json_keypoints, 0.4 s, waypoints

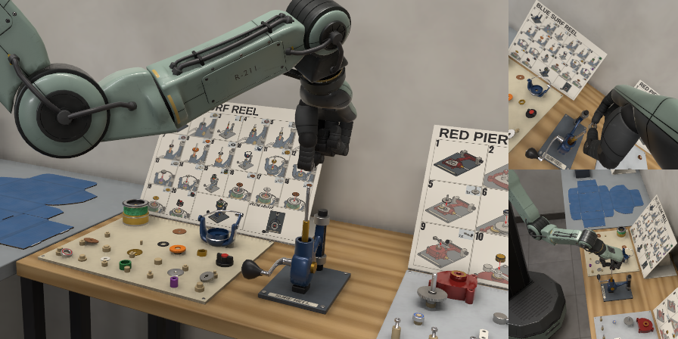R 704 156 215, -4 0 -100, 64 77 -3, 3, tips 22 40 129, 24 69 130, 8 54 78, -13 50 69. Base. Camera 360 -660 440, 28 93 -25, 96 -28 5
{"arm": {"points": [708.7, 155.9, 334.6, 696.3, 147.5, 215.0, 710.8, 164.9, 214.4], "thumb": [22.3, 39.5, 128.6], "index": [24.4, 69.1, 130.3], "middle": [8.2, 53.5, 77.9], "ring": [-13.3, 50.3, 69.0]}, "base": [0.0, 0.0, 0.000]}

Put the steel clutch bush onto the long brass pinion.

{"arm": {"points": [708.5, 155.6, 274.4, 696.9, 148.2, 154.8, 709.7, 163.6, 154.3], "thumb": [22.6, 43.3, 127.2], "index": [24.7, 65.4, 128.5], "middle": [8.2, 53.6, 77.9], "ring": [-13.3, 50.3, 68.9]}, "base": [0.1, 0.0, 0.000]}
